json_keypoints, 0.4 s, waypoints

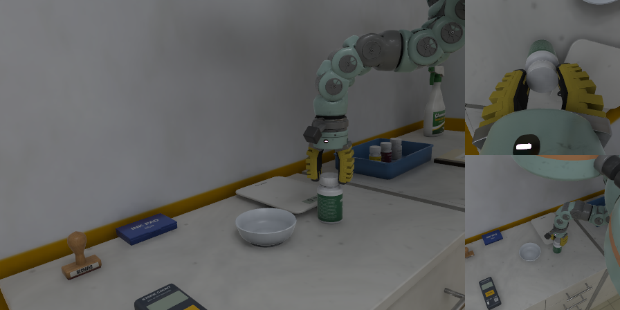R 326 118 101, 2 1 -100, 92 39 2, 37. Camera -140 748 350, 76 -61 -24, -64 -77 -7
{"arm": {"points": [324.3, 116.7, 220.6, 299.9, 106.6, 100.1, 352.6, 128.8, 101.2]}}

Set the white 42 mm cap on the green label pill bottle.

{"arm": {"points": [323.4, 113.8, 214.5, 304.7, 124.7, 94.4, 344.2, 104.6, 94.6]}}
